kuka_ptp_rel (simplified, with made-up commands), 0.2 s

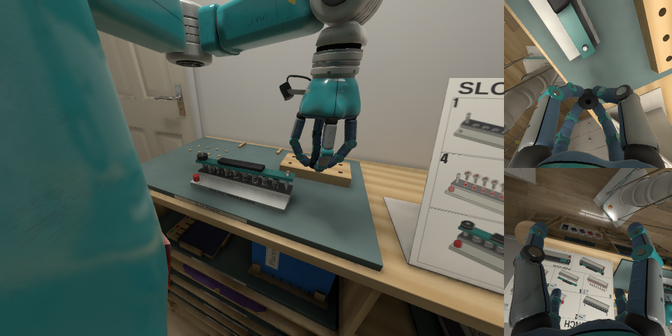R joints 128 61 -104 112 -54 76 155, 383 -168 317, 0 0 -100, 0 100 0, 126, tips 0 -73 123, 72 0 123, 0 72 123, -72 0 123. L joints 64 61 -59 124 -96 93 119, 372 224 140, 1 -1 -100, 71 70 0, 21, tips 0 17 122, 17 0 122, 0 -17 123, -18 0 122. Torso joints 483. Base. Head 55 28. Camera 129 75 265, 51 72 -47, 82 -57 0

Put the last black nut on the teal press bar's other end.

R: PTP_REL {A1 -0.01, A2 0.05, A3 -0.01, A4 0.02, A5 -0.01, A6 0.00, A7 -0.03}
L: PTP_REL {A1 -1.74, A2 2.47, A3 1.38, A4 0.68, A5 -0.05, A6 0.00, A7 16.89}
L: GRIP(6.0)
